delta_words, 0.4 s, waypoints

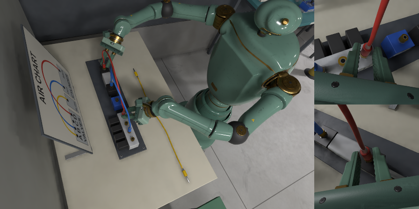R -128 790 682, -34 64 -69, -90 -1 44, 22. L -2 788 405, -76 64 11, 15 0 99, 22. Base. Camera 875, 15 85 50, 98 -18 0

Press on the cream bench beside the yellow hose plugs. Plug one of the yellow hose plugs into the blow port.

R right 8 up 11 away 12 tipaway 1 tipleft 1 L right 18 up 13 near 4 tipnear 1 B500500500
